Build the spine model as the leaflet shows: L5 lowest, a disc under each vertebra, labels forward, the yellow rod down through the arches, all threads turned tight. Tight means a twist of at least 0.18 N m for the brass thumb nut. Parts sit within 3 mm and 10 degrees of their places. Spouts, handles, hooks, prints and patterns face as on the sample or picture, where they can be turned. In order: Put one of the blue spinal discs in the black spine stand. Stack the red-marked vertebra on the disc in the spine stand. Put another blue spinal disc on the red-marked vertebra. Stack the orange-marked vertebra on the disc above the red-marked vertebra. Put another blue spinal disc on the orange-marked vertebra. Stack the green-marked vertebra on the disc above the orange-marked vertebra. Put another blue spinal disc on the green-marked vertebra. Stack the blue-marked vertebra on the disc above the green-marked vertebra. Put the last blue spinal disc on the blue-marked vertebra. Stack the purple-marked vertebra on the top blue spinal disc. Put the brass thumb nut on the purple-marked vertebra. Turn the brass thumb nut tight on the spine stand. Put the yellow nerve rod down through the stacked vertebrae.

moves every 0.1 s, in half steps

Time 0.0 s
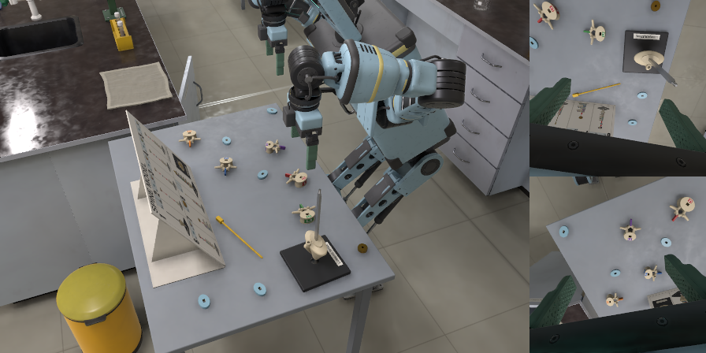C543 R504692576500600500524500403110e491658650 L518687469500600500524500403110e592650479

hold
R500494500e493506495 L500494500e500502494
R503480500e485512486 L501478502e501498486
R503464500e484504482 L503462500498500501500e500486484
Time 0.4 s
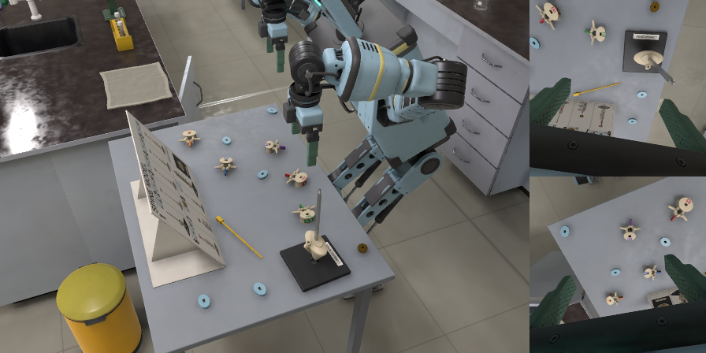C543 R504688576500600500524500403110e490660649 L518684470499600500523500403110e592650478

R500450500500500503500e490494479 L502450499e501474489
R500448500e494486481 L503448500e498466494
R501454502e498482486 L500454500e497464497
R500460500e499482487 L498458501e497464497
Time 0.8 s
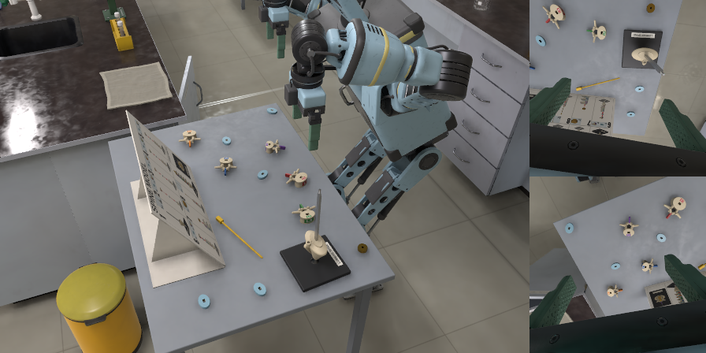C543 R505677577499600499524500403110e488657645 L518673469499600500524500403110e592643476

R497468500502500499500e499484490 L497468500e499466496
R497482500e497486497 L496484498502500499500e499472493
R499498498500500497500 L496500498e496488493
R499504498
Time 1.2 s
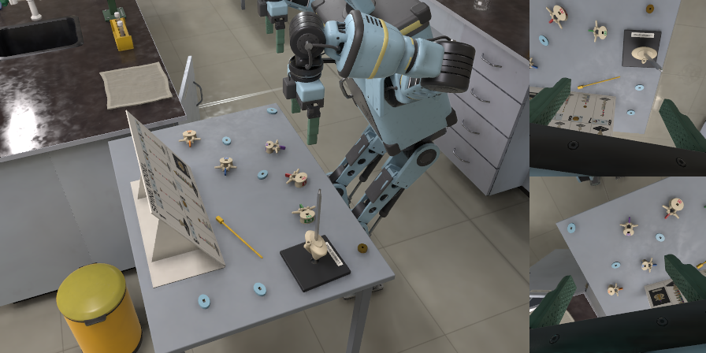C543 R504674576501600500524500403110e488654644 L517670469500600500524500403110e591637475

hold
hold
R500498500
hold
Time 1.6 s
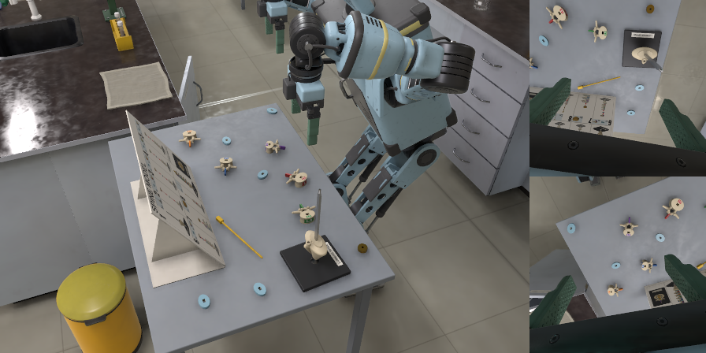C543 R504674576500600500524500403110e488655644 L518670469500600500524501403110e591637475

R500500500 B500502500
B499505499
B498508498
B497510498
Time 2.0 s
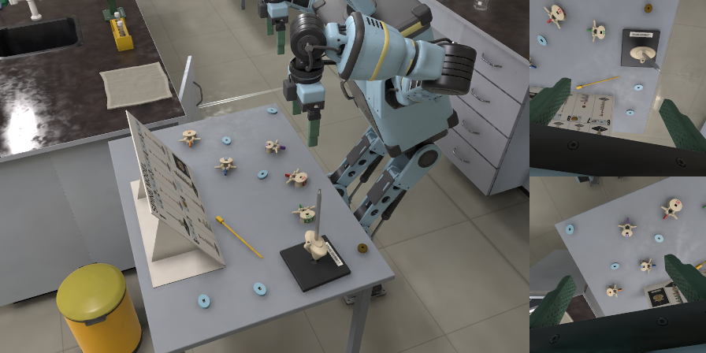C543 R505674575501600500523500403110e489655642 L518670467500600500523500403110e592637473

B497513498
B497515498
B496518497
B496520496
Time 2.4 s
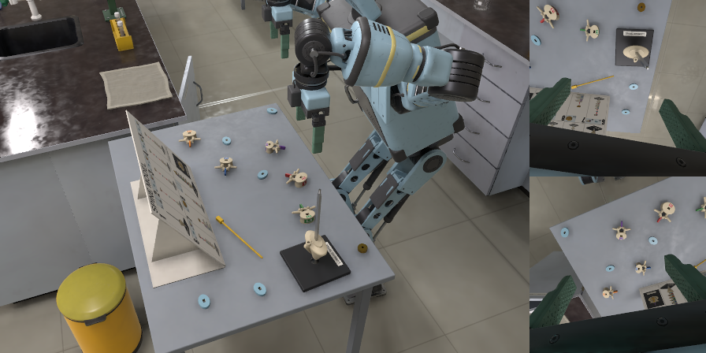C543 R508674569501600500523500403110e492655637 L520670461500600500522500403110e594637467

B495522496
B494524496
B494527496
B494528495
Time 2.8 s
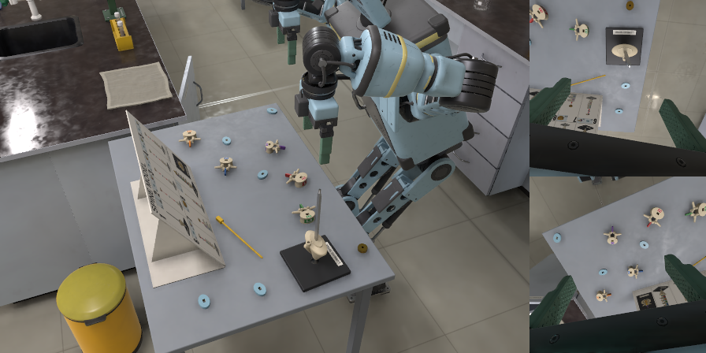C543 R513674560500600500521500402110e497654628 L523670452500600500521500402110e597637457

B494530494
B493532494
B493534494
B492535494
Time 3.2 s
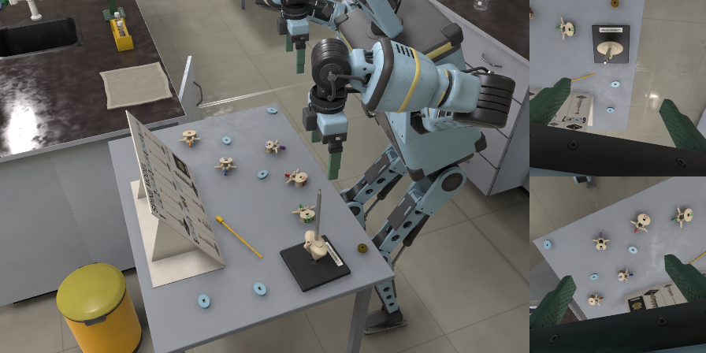C543 R518674548500600500519500402110e504654617 L527670440500600500519500402110e600637444

B492535494
B492537494
B492538494
B492538493
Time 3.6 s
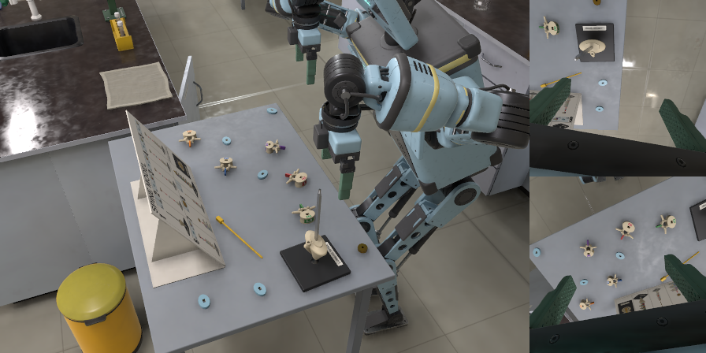C543 R524674534500600500518500402110e511654604 L531670426500600500517500402110e604637429

B491539493
B491540493
B491539493
B492539493
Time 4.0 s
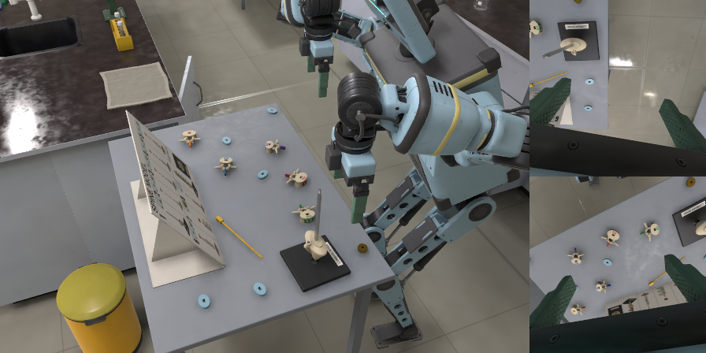C543 R530674519500600500515500401110e519654590 L535670411500600501515501401110e608637413

B492539493
B492539493
B491539494
B491538494
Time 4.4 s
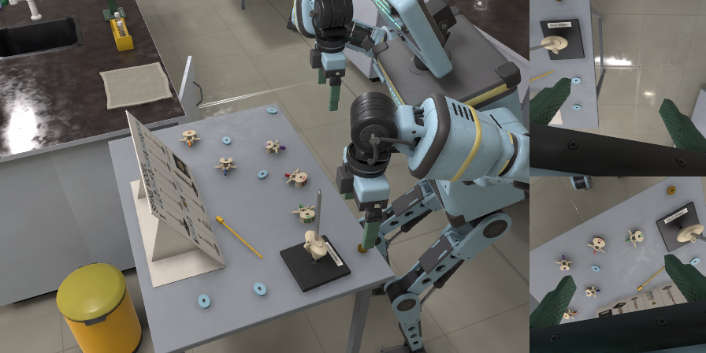C543 R536674504500600500513500401110e526654575 L538670396500600500513501401110e612637396

B492536494
B492536493
B493534494
B493533494
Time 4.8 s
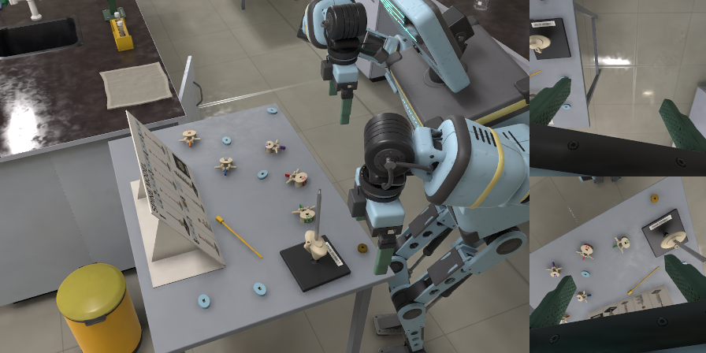C543 R541674491500600500512500401110e532654562 L541670383500600501511501401110e614637382

B493532495
B493530495
B494528495
B494526495
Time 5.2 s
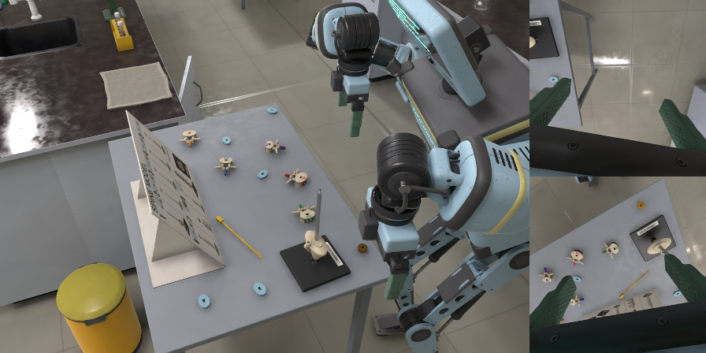C543 R545674480500600500510500400110e538654550 L544670372500600501510501400110e617637369

B495524496
B495521496
B496519497
B496517497
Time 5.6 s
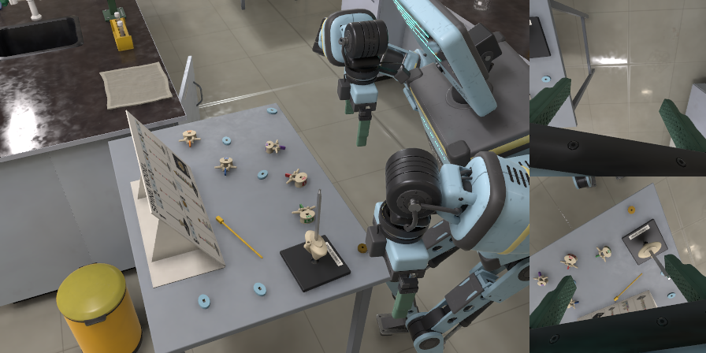C543 R548674472500600500509500400110e541654542 L545670364500600501509501400110e618637360

B497515497
B497512498
B498509499
B499507499
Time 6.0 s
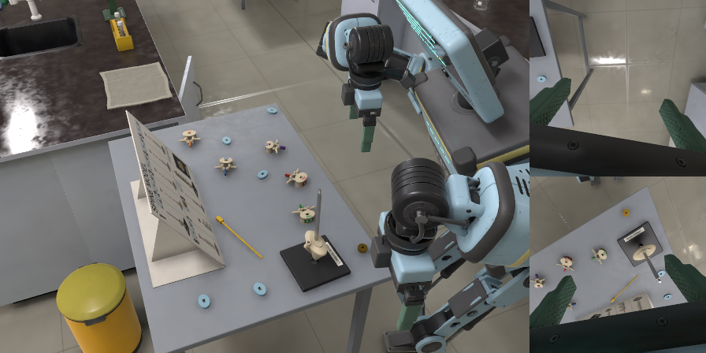C543 R549674468500600500508500400110e543654537 L546670360500600501508501400110e619637354

B499504499
hold
hold
hold
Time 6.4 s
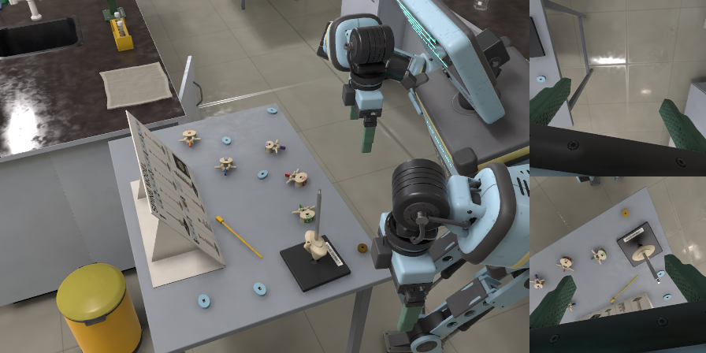C543 R549674467500600500508500400110e544654536 L546670359500600500508501400110e619637353

hold
hold
hold
hold
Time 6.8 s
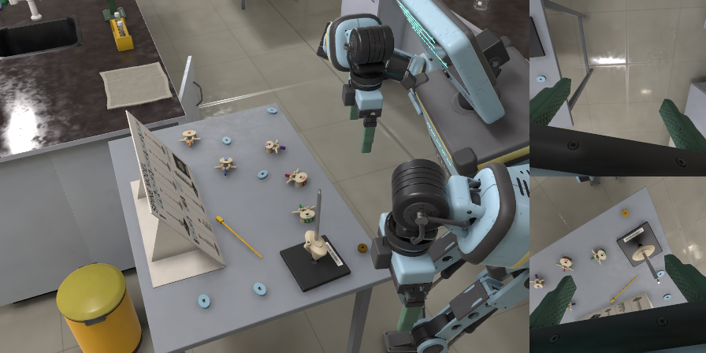C543 R549674467500600500508500400110e544654536 L546670359500600501508501400110e619637353

L502498499
L500498497500500503500
L500498494500500506500
L502496493498502507500
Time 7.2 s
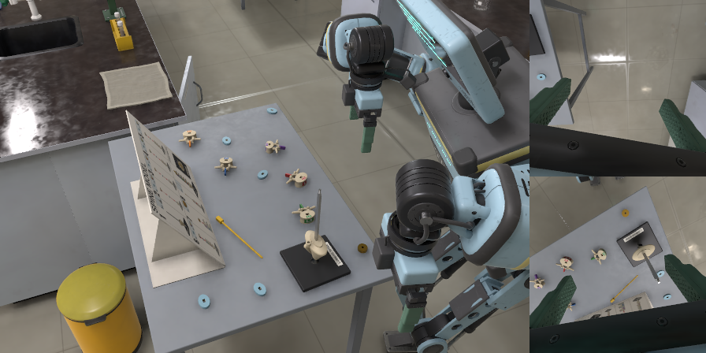C543 R549674467500600500508500400110e544654536 L546669359497600500508501400110e620638353

L502494490498502507500
L502492490498502510500e519500497
L502494487496502511500e521502497
L504492486498502513500e524506495
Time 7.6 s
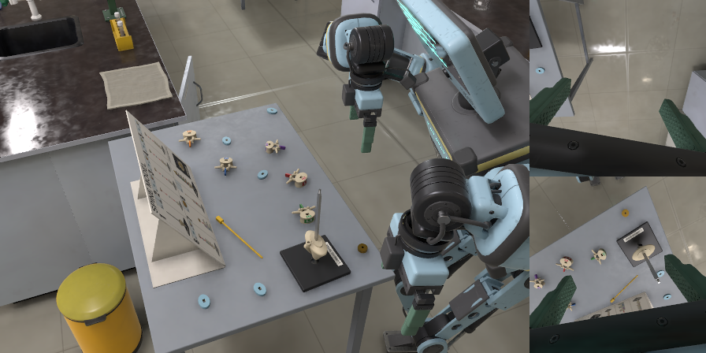C543 R549674467500600500508500400110e544654536 L547668356490599498506499400110e624638352

L502492485498504513500e525510492
L504488483496504514500e525510492
L502490485496504517500e527512492
L502488485496504520500e530514489
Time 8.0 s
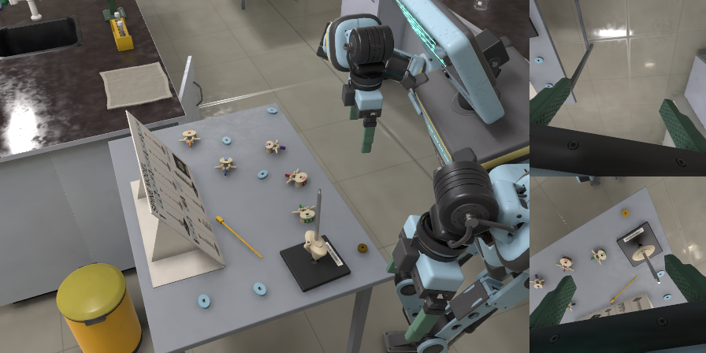C543 R549674467500600500508500400110e544655536 L547666353478597496503497400110e630641350

L504486483496506520500e530516489
L503486482495506518500e529518491
L501486483494506521500e528522489
L500484484493508522500e529524488
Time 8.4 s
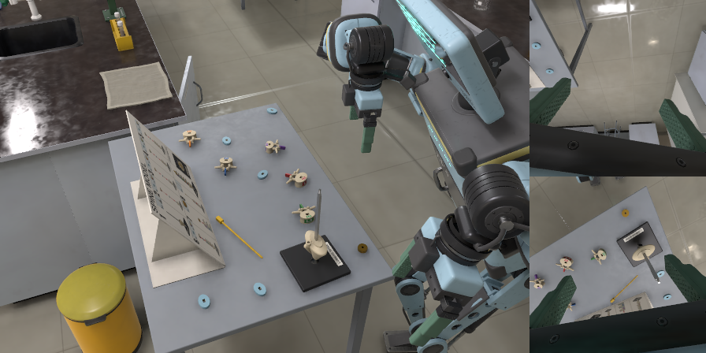C543 R549674467500600500508500400110e544655536 L548662349462592494499493400110e636645348

L501482486494508524500e529526488
L499482487493508525500e529530488
L498480489491510526500e526532488
L496476490490512528500e524534487
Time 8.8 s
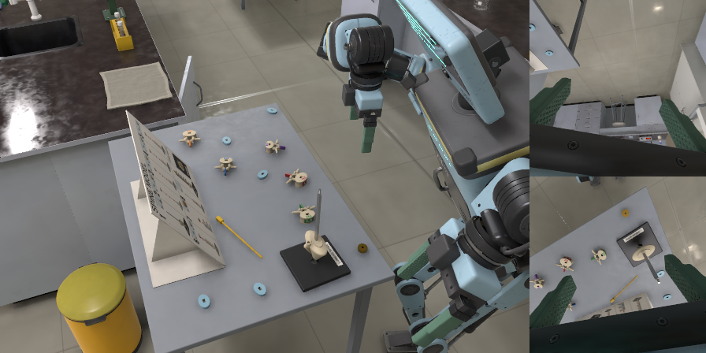C543 R549674467500600500508500400110e544655536 L547658346445583492494486401110e643652345

L495474494490512528500e522536486
L495472497488512529500e518538487
L493470501487512530500e515540487
L490466504486512533500e512542487
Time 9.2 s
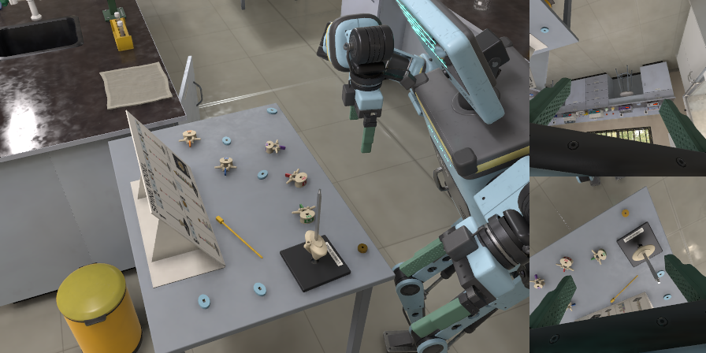C543 R549674467500600500508500400110e544655536 L546652346426567491489475404110e647660342

L481458503485512537500e505544485
L469454504483512544500e494548484
L453444510479512552500e484554482
L445432519476512561500e474552483
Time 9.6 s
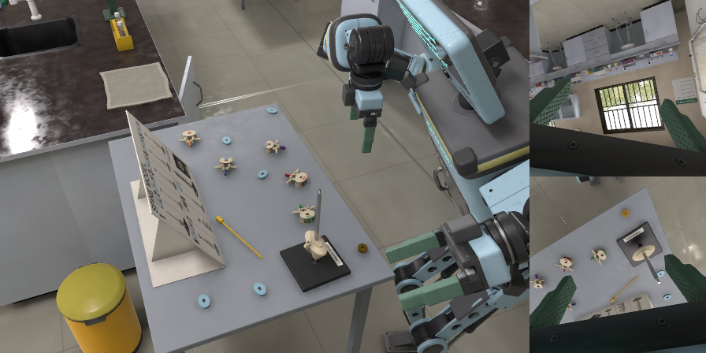C543 R549674467500600500508500400110e544655536 L537640348407535491493458410110e646670338

L448424529477514562500e468546485
L455418540476514561500e461542486
L465420539475512559500e462534490
L476426534475510556500e471526494
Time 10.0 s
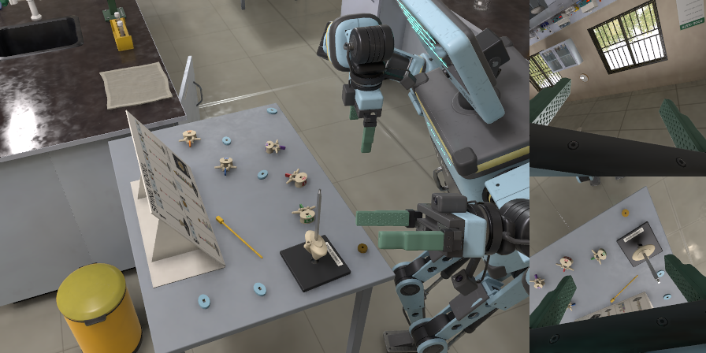C543 R549674467500600500508500400110e544654536 L528623355401489499508441419110e638680335

L484436524474506549500e478518496
L492446515473502545500e486508496
L494462511472502538500
L495474515468502533500
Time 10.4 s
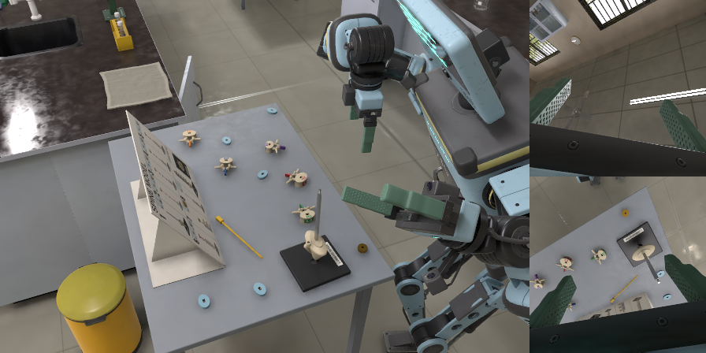C543 R549674467500600500508500400110e544654536 L527612359409459507526431433110e634683335

L496484522467506529500
L500492540464510526500
L505500557461514526500
L509508574459520523500
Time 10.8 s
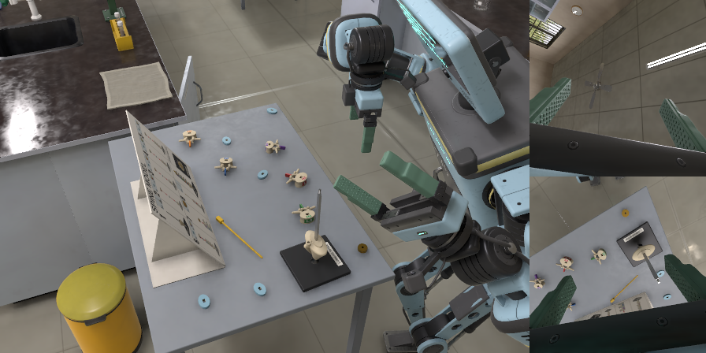C543 R549674467500600500508500400110e544654536 L527611370420447528536420451110e632684335

L514518589458524518500
L517530599455526515500
L520540605453528510500
L521552603451528505500
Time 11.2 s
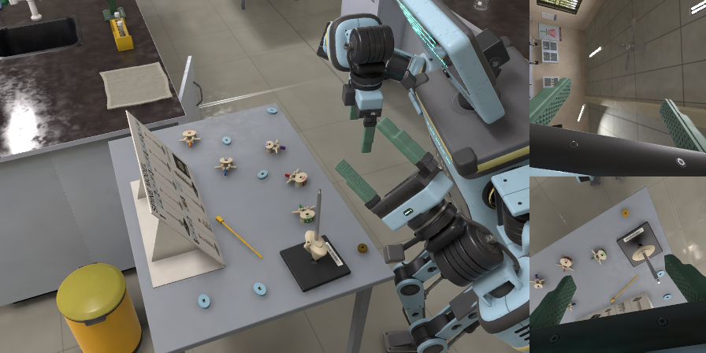C543 R549674467500600500508500400110e544654536 L531619392434455561536411473110e628686334

L522564598449526502500e477502501
Re501498502 L520576589446524499500e480494502
Re502500499 L515586578446520496500e480492502
L510592563447516494500e476498503
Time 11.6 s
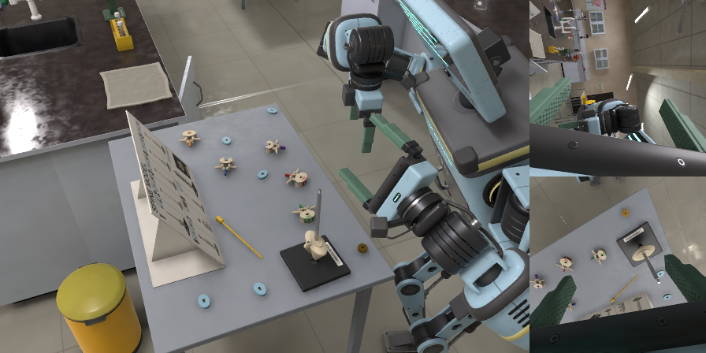C543 R549674467500600500508500400110e544654536 L535636411447485583533406504110e623685335

L507596550444512491500e474496501
Re503496503 L502598536445508489500e479490503
L497596521447504488500e480490504
L495592507447500488500e478490506
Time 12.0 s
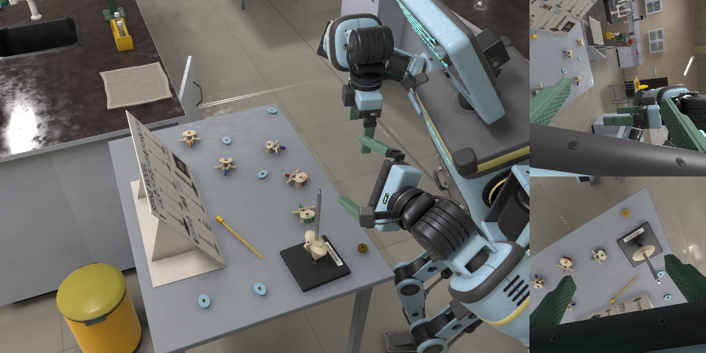C543 R549674467500600500508500400110e544654537 L535657417451524584527413541110e618684335

L492586494447494488500e484486506
L490580482451490490500e485484508
L488570474452488491500e486486505
L485562465454484493500e484484506
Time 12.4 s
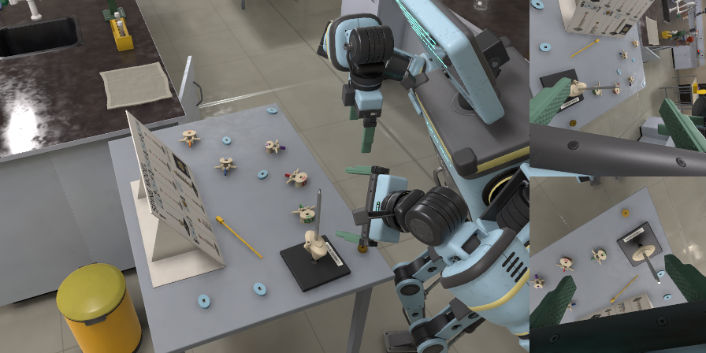C543 R549674467500600500508500400110e544654537 L533674413449557564516433572110e615681336

L484552458457482493500e486484505
L486544454459480493500e488484505
L485534449461478495500e488482505
L486524448463478498500e490486504
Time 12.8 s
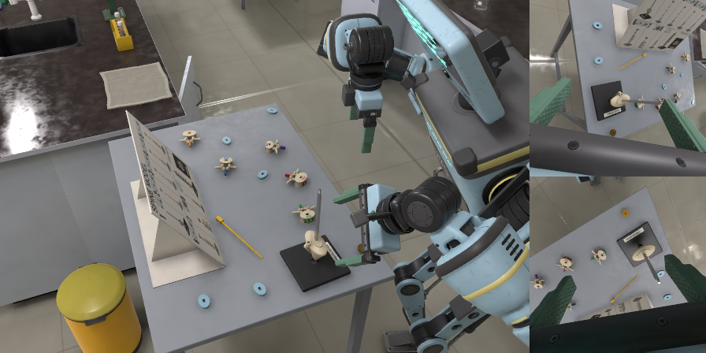C543 R549674467500600500508500400110e544654537 L529683402444575536501458591110e612677337

L489516448467478499500e491486505
L491512450470478499500e491486505
L492506451472478501500e493488504
L493500456474478501500e493486504
